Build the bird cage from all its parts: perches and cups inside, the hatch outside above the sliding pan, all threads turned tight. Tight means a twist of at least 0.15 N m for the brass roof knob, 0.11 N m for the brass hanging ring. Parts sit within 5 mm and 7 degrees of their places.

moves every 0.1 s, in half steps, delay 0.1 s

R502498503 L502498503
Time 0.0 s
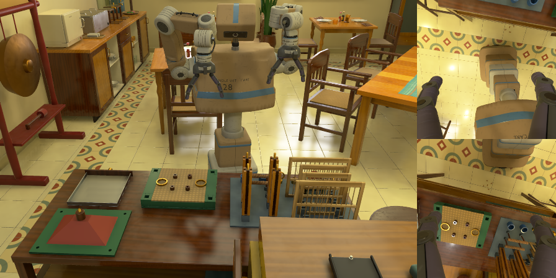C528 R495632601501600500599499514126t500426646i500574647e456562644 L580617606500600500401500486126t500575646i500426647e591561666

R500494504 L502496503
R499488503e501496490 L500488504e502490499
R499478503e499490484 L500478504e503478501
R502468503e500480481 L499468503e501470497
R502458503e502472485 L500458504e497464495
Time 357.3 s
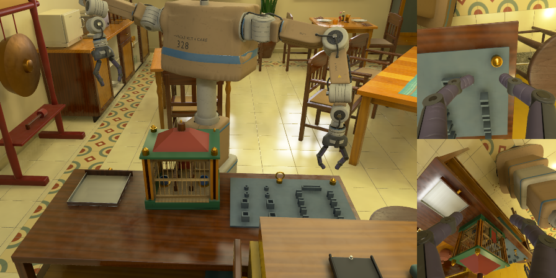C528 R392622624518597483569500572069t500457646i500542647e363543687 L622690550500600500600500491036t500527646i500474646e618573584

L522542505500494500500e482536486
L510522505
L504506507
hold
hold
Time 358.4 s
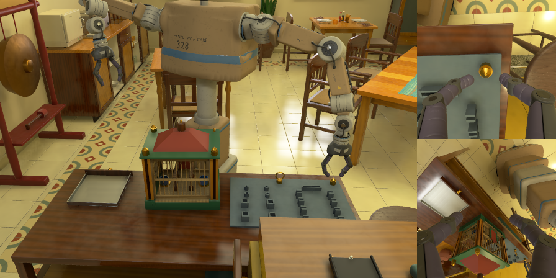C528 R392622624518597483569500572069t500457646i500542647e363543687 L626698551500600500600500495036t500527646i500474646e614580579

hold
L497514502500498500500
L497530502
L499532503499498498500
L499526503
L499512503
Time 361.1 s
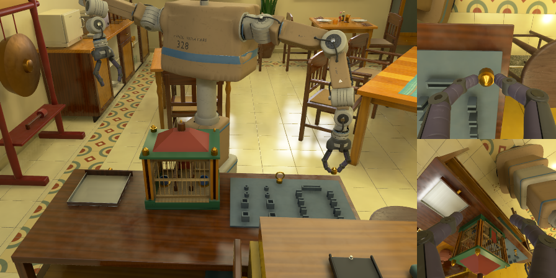C528 R392622624518597483569500572069t500457646i500542647e363543687 L624690550501600499600499501020t500518645i500482646e617574584

L406452493500488500500t500490496i500516494
L400458492500488500500t500488495i500517493
L399462493501486502500
L401462496503486501500t500488496
L401462496503488501500i500518493
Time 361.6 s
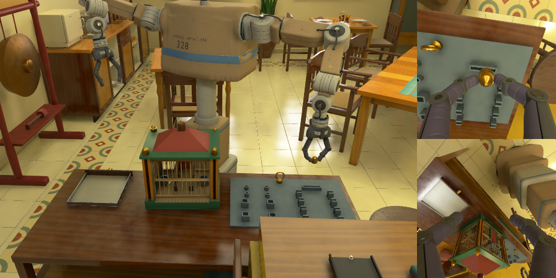C528 R391623624518597483569500572069t500457646i500542647e363543687 L600677548501600499599500513019t500518645i500482646e618571585

L398460496500488500500
L402462495500488500500
L399460497501488502500
L404458501501488502500e455498448
L405454507500488500500
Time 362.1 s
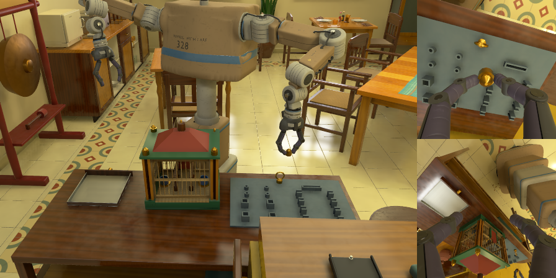C528 R391622624518597483569500572069t500457646i500542647e363543687 L573667546501600500597499524019t500518645i500482646e611573575

L406450512500486500500
L408452520501486502500e439480448
Re501498497 L409448524501488502500e432460448
L413446527500488500500e424450454
L413448527502486499500e418442457
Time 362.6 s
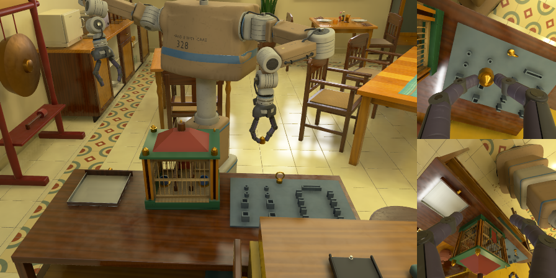C528 R391623624518597483569500572069t500457646i500542647e363543687 L548655549500600499594500535019t500518645i500482646e596568561

L410450526503486501500e409432465
L407460525501486502500e401430475
L406470526501486502500e398446481
L404484525501488502500e399472486
L410498521501490502500t500490496i500515495
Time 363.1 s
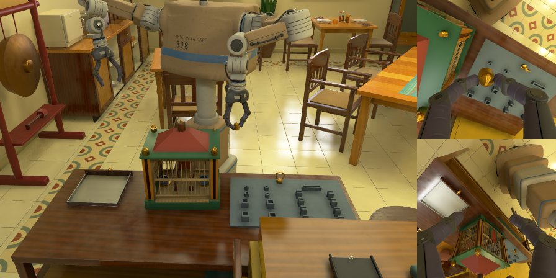C528 R391623624518597483569500572069t500457646i500542647e363543687 L523644556501600500589499546019t500518645i500482646e571551552

L428506517500490500500t500494498i500509497
L451506512t500495498i500508498
L476502508501496502500i500507498
hold
L504498502499500503500
